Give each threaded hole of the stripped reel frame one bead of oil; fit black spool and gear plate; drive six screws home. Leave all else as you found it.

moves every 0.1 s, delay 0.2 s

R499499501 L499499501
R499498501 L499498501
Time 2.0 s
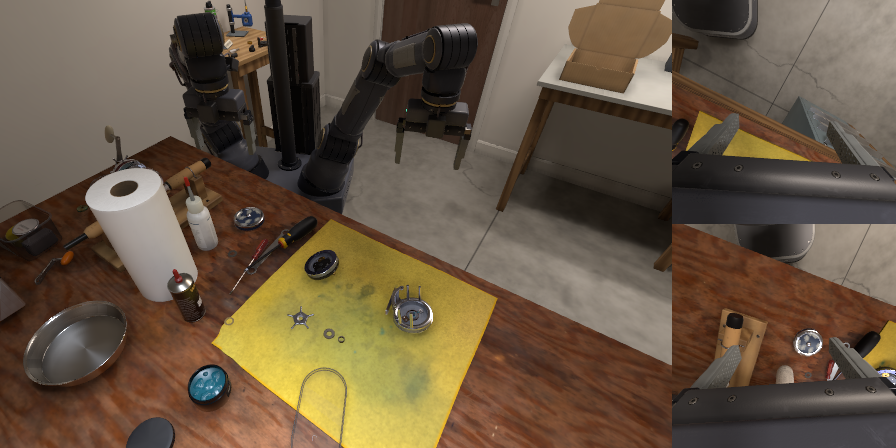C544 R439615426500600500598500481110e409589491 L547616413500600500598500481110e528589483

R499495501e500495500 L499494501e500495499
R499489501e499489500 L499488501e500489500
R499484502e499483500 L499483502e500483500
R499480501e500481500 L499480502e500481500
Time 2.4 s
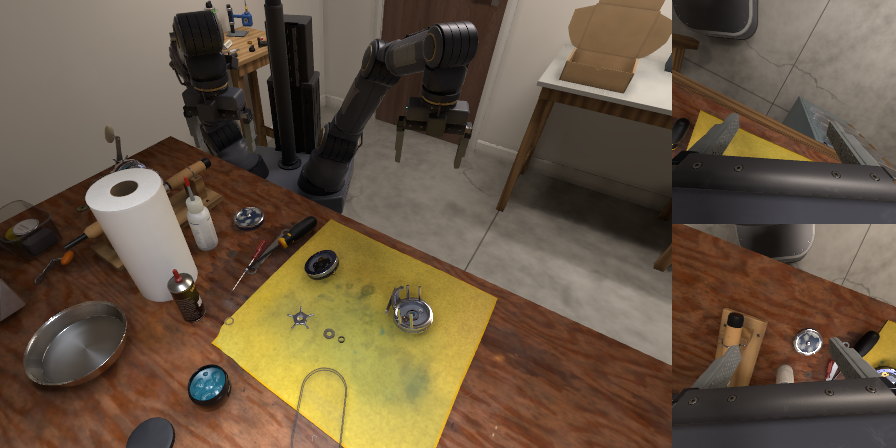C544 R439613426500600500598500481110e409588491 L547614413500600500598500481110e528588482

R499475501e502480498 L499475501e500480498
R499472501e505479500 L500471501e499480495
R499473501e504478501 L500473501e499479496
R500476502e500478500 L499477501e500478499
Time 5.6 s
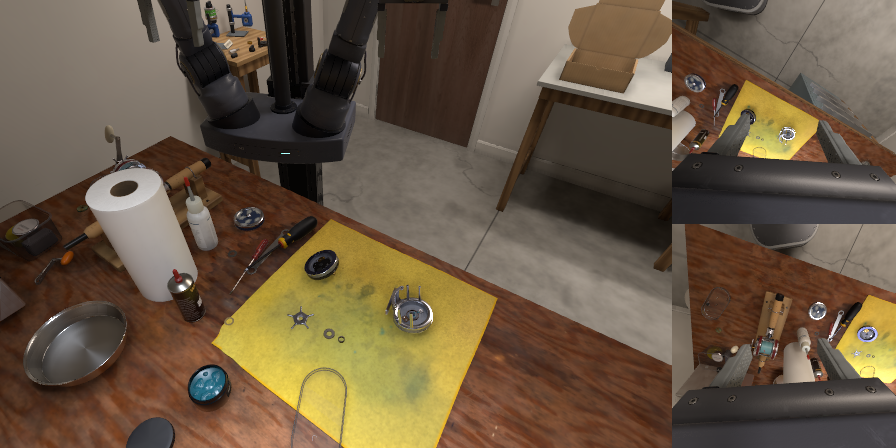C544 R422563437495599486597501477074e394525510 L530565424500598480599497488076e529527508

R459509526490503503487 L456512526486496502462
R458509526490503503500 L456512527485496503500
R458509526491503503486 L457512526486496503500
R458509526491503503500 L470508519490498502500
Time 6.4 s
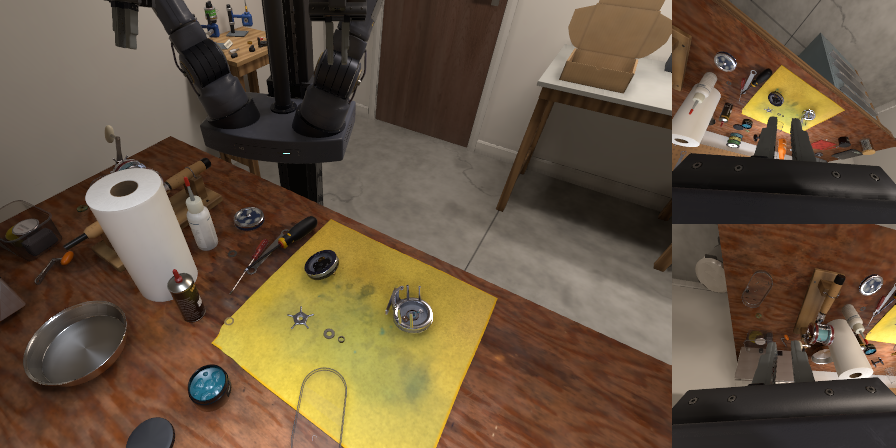C544 R386572458484589458594501466017e365533550 L500574440499585448600500498016e533534541

R489502508498501501500
hold
R501499499
hold
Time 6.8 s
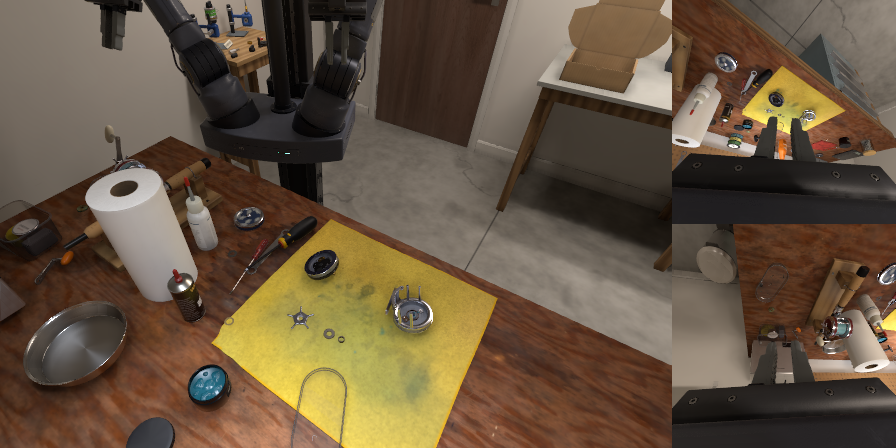C544 R376574464482586451593499464017e357542562 L500573440499586448600500498016e533534541

hold
hold
B500504498
B501511496
B502518494
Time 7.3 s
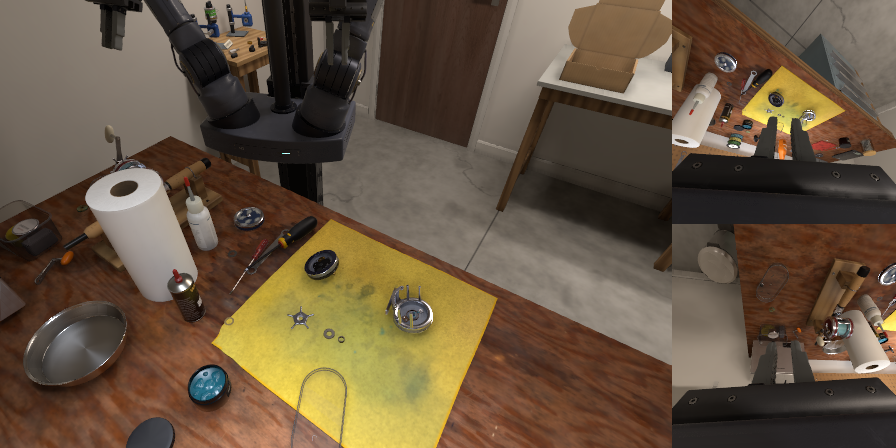C544 R376574464482586452593500464017e358541562 L500574440499586448600500498016e533534541

B503525491
B504531489
B505537487
B505543485
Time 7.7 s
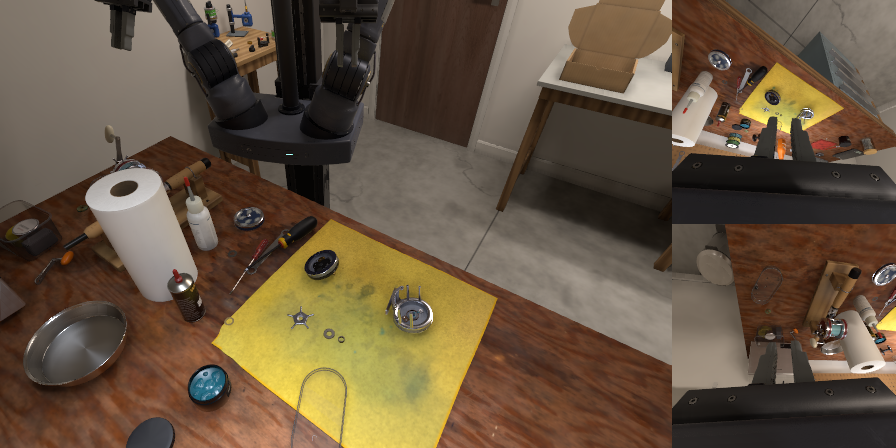C544 R383574463481586452593500462017e365541562 L507573436498586448600500496016e540534537

B506550482
B506553481
B507558479
B508562478
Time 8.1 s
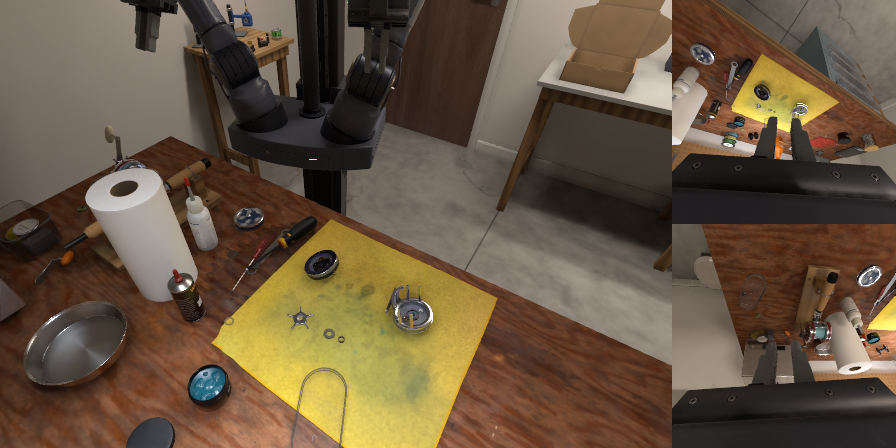C544 R398574460478586453591500458017e384541560 L520573428496586448600500491016e557534528

B508565477
B508567476
B509572474
B509571474
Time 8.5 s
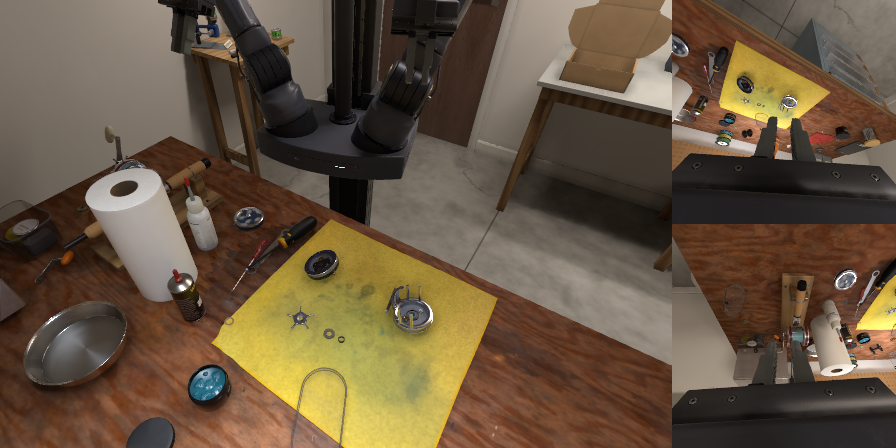C544 R419574456475586455588500452017e410541556 L538573415492586449599500484016e582534513

B509571474
B510573474
B510573474
B509570475
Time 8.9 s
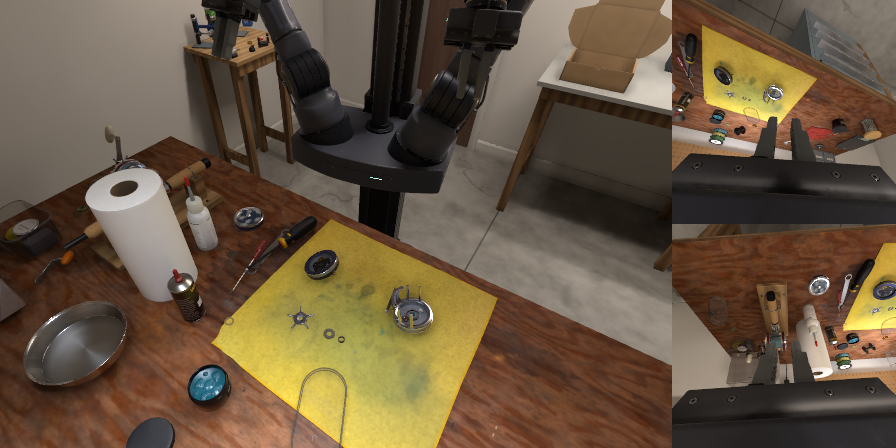C544 R442574449472586457583500445017e441541549 L558573399488586450597500476016e609534493

B508568475
B508566476
B508563477
B507559479
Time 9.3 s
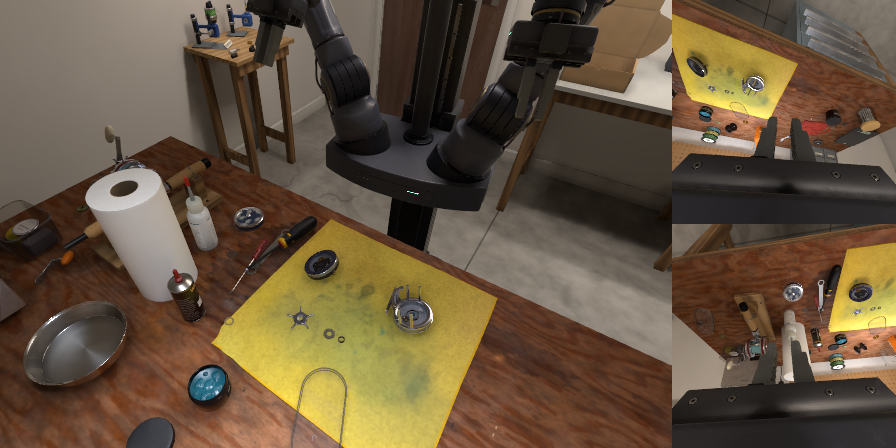C544 R465574440469586459579500439017e472541540 L577573381484586451595500469016e634534471

B507556480
B506552482
B505545484
B505540486
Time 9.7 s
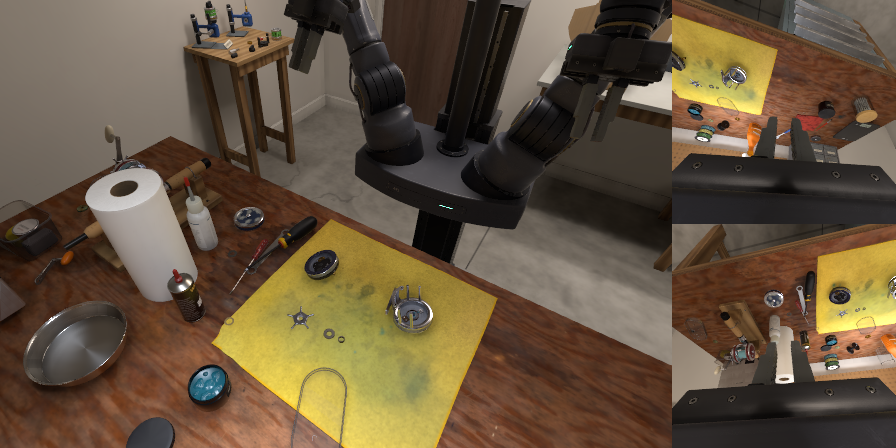C544 R483574431466586461575500434017e497541531 L591574365481586452593500463016e655534450

B504533488
B503528490
B502520493
B502514495
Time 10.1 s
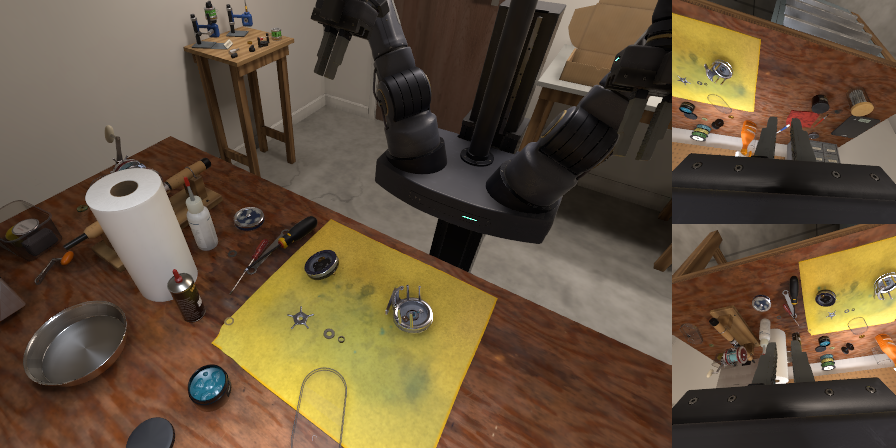C544 R495574424464586463572500431017e514541523 L600574354479586453591500459016e668534436

B501508497
hold
hold
hold
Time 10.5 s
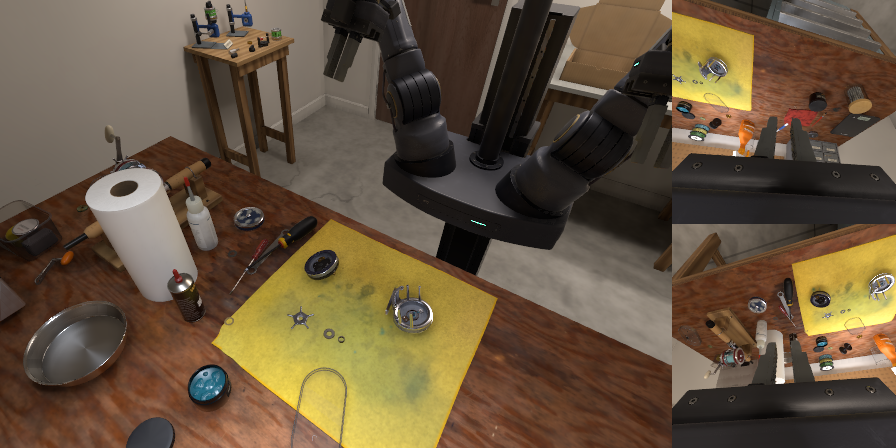C544 R498574422464586463571500430017e520541520 L602574351478586453591500458016e672534431

hold
hold
hold
R502501499500499500500
R505503496500496498500
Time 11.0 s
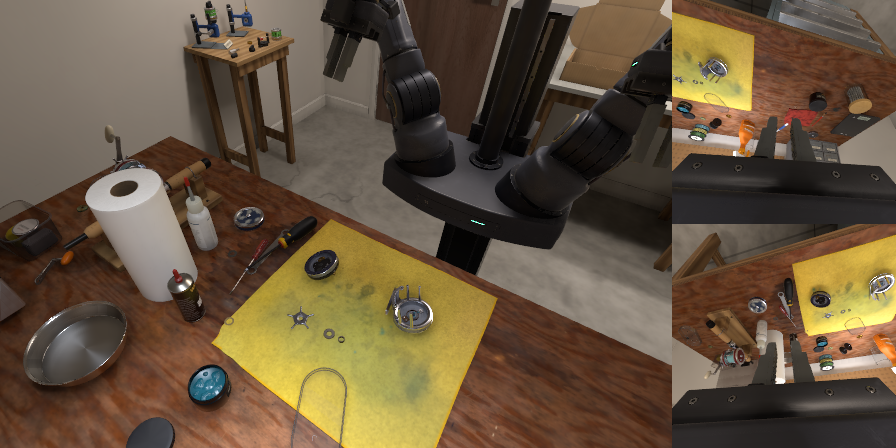C544 R498574423464586463571500430017e520541520 L602574351479586453591500458016e672534431

R509506491500492497500e504496497
R514508486500489495500e508494496
R518510483499486494500e508493495
R521510479497484493500e508493494
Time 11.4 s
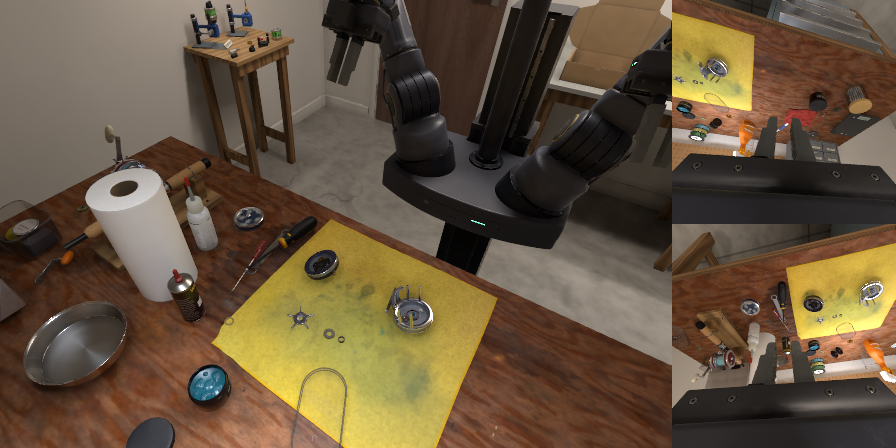C544 R501576420470587461577498436017e520541520 L602573351479586453591500458016e672534431

R523510475494482492500e509492492
R523509471492482491500e509491490
R521506468489483491500e509490488
R516502465485485492500e509490487
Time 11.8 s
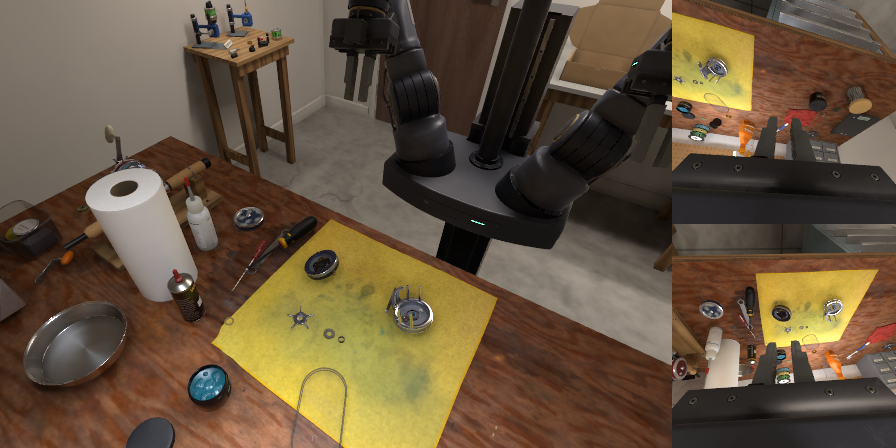C544 R510580410490586451589486457017e524537517 L602574351479586453591500458016e672534431

R508499463482488494500e508490486
R497496463480493496500e507491484
R485495464479499499500e505491483
R471496468480505502500e503492483
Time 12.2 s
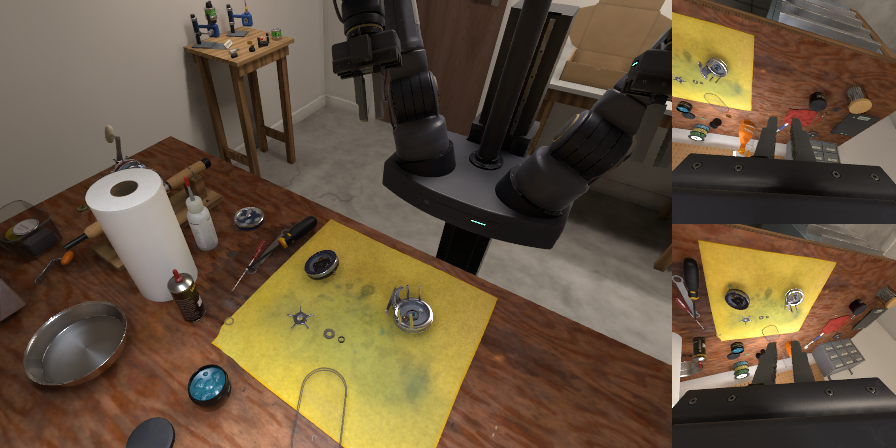C544 R515581395510574433593469480017e528533511 L602574351479586453591500458016e672534431

R459499476482510505500e501493483
R447504483485514507500e499494482
R439509493490518509500e497495483
R434516505495522509500e496496484
